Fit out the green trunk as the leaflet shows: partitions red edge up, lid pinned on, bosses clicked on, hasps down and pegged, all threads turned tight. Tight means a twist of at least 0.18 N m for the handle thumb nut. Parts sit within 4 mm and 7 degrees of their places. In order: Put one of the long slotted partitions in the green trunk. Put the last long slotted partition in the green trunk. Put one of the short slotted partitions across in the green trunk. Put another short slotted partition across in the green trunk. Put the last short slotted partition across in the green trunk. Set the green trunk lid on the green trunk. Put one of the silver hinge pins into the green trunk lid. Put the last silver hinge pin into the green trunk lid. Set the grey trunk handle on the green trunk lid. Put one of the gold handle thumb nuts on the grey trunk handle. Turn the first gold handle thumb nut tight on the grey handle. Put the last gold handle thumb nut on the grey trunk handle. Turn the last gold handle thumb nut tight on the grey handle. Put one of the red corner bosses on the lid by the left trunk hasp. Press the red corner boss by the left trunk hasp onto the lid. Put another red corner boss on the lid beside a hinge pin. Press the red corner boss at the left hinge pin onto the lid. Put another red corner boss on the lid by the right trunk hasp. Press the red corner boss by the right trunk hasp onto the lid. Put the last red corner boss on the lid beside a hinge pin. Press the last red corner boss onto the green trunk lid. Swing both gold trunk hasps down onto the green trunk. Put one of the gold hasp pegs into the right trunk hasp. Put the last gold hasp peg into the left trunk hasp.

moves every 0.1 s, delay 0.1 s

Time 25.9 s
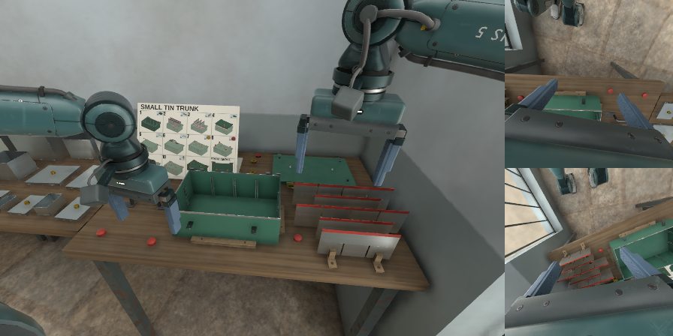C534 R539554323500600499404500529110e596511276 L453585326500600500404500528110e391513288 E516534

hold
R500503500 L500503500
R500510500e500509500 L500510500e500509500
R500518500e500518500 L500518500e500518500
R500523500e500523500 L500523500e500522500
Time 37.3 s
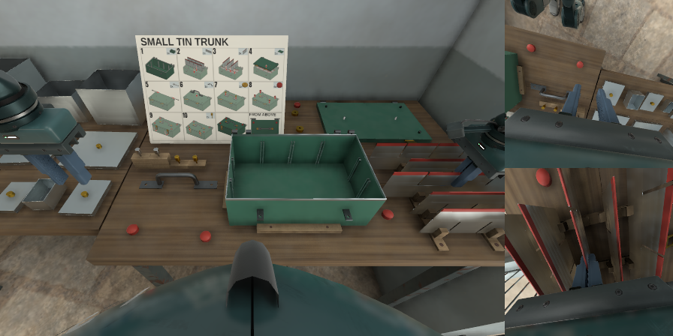C548 R621603329500600500501500600002e635535257 L427576310500600499400500499030e378506255 E500548

R500474499
R500464500e500491497
R499455501e499488501
R494452502
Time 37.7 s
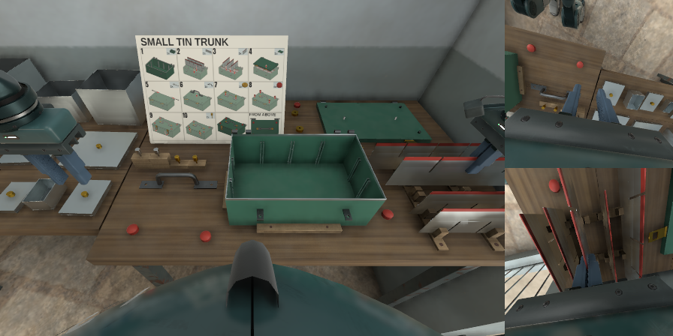C548 R622589329500600500500500600002e635532256 L427576310500600499400500499030e378506255 E500548

R485455503
R467471506
R449488509
R442498510
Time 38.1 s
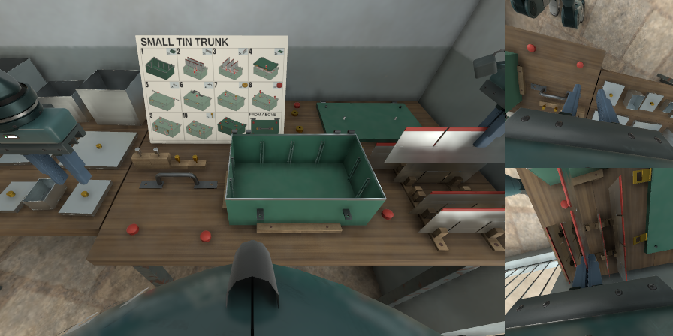C548 R611574331500600499500501600002e634528259 L427576310500600499400500499030e378506255 E500548

R442500510e486489527
R442500510e483488529
R442500510e480490531
R441500510e476491533
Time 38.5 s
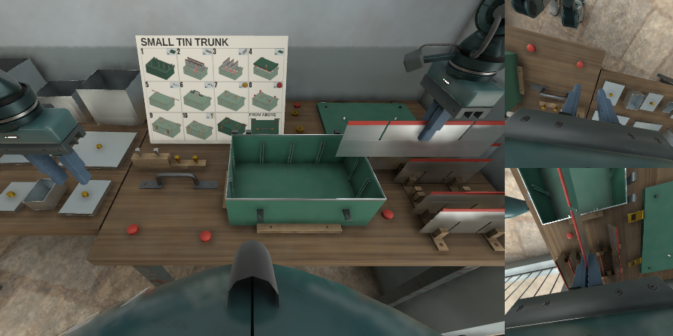C548 R586574336501600499501501600002e627523272 L427576310500600499400500499030e378506255 E500548

R441500510e473492533
R441500510e470491532
R442500510e467493531
R442499509501500501500e463493530
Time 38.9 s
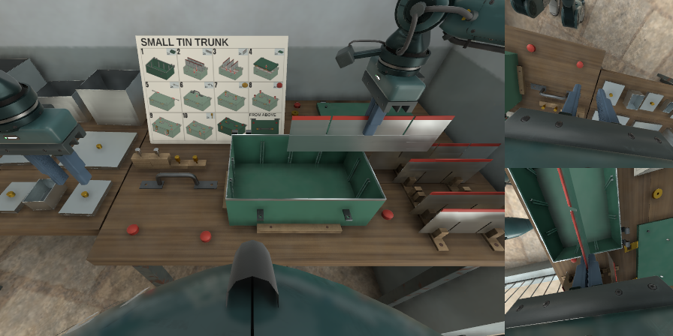C548 R560574340501600499501501600002e615520287 L427576310500600499400500499030e378506255 E500548

R443499509
R447499509
R456501507
R472506505
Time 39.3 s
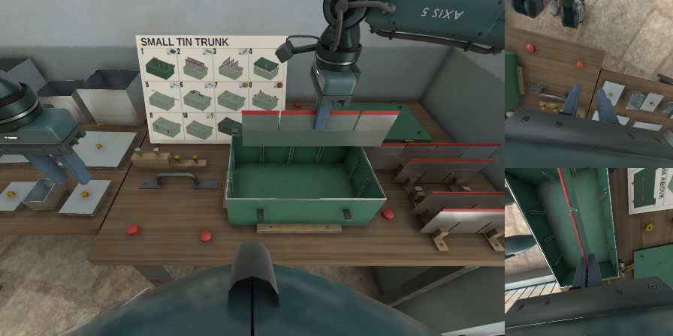C548 R539574344500600500501500600002e598517299 L427576310500600499400500499030e378506255 E500548

R487510502
R496507501
R499502500
hold
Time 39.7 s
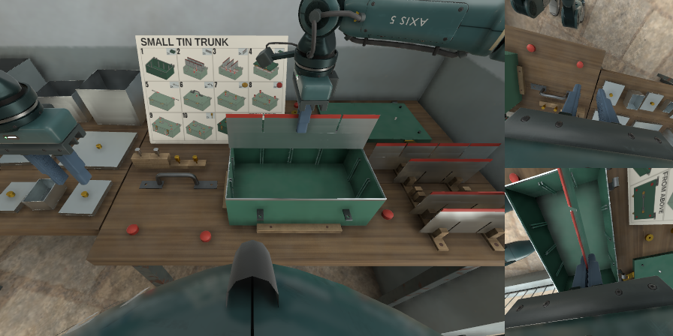C548 R530577345500600500501500600002e592519303 L427576310500600499400500499030e378506255 E500548

hold
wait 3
R502501499499500500500
R504503499
R503504499
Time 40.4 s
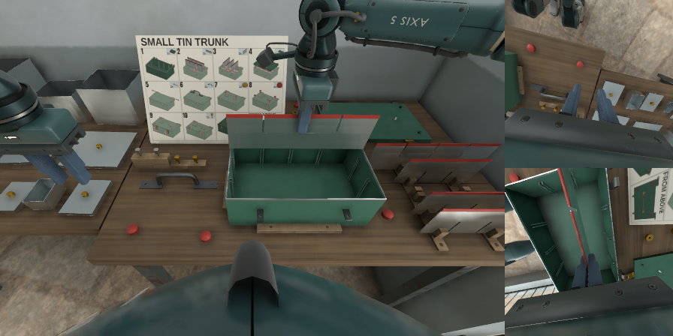C548 R531577345500600499501501600002e592519303 L427576310500600499400500499030e378506255 E500548

R501505499
R500507500
R500508500
R500509500
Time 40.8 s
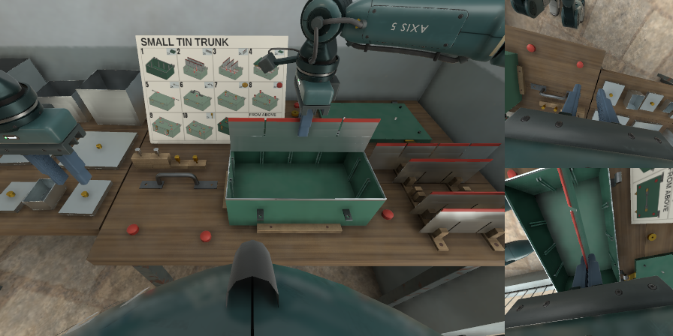C548 R531579344500600499501501600002e593520303 L427576310500600499400500499030e378506255 E500548

R500510500
R500510500
R500509500
R500508500
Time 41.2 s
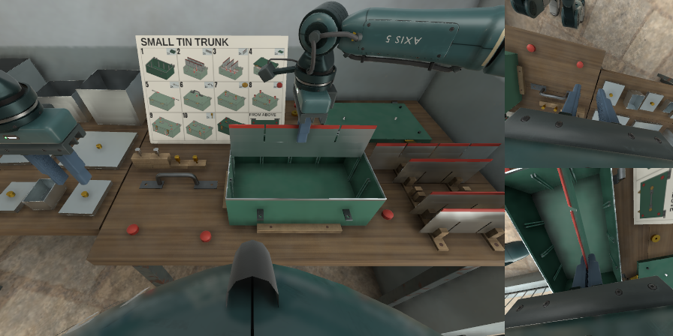C548 R531583344500600499501501600002e593522303 L427576310500600499400500499030e378506255 E500548

R500507500
hold
hold
hold
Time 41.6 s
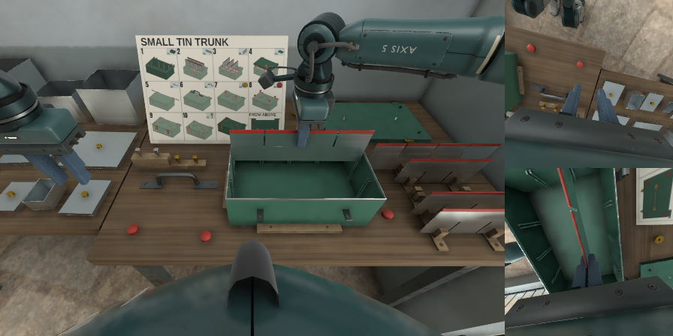C548 R531586344500600499501501600002e593523303 L427576310500600499400500499030e378506255 E500548

R500508500
R500516500
R500522499
R500524500e498507502
